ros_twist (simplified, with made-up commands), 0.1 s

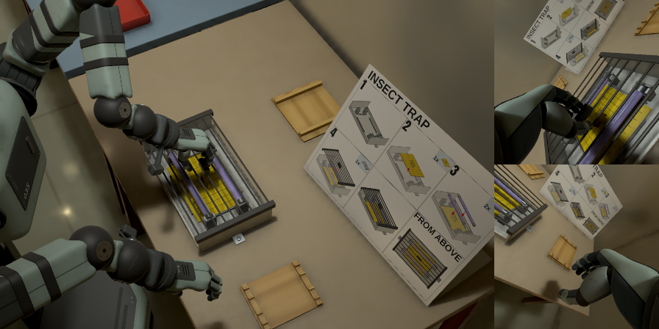R 464 -225 152, -1 0 -100, 97 23 -1, 40, tips 13 13 104, 17 66 105, 4 66 106, -11 66 102. L 452 93 100, 5 0 -100, -93 -36 -5, 26, tips 13 -20 105, 17 -58 106, 4 -59 106, -10 -59 102. Base. Camera 565 -700 1204, 0 58 -81, 100 1 0

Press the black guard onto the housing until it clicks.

right_twist: {linear: {x: 0.000, y: 0.000, z: 0.000}, angular: {x: 0.00, y: 0.00, z: 0.00}}
right_gripper: {position: 0.040}
right_thumb: {thumb_x: 0.000, thumb_y: 0.000, thumb_z: 0.000}
right_index: {index_x: 0.000, index_y: 0.000, index_z: 0.000}
right_middle: {middle_x: 0.000, middle_y: 0.000, middle_z: 0.000}
right_ring: {ring_x: 0.000, ring_y: 0.000, ring_z: 0.000}
left_twist: {linear: {x: 0.002, y: -0.002, z: 0.007}, angular: {x: 0.00, y: 0.00, z: 0.00}}
left_gripper: {position: 0.027}
left_thumb: {thumb_x: 0.000, thumb_y: 0.000, thumb_z: 0.000}
left_index: {index_x: 0.000, index_y: 0.000, index_z: 0.000}
left_middle: {middle_x: 0.000, middle_y: 0.000, middle_z: 0.000}
left_ring: {ring_x: 0.000, ring_y: 0.000, ring_z: 0.000}
cmd_vel: {linear: {x: 0.000, y: 0.000}, angular: {z: 0.00}}
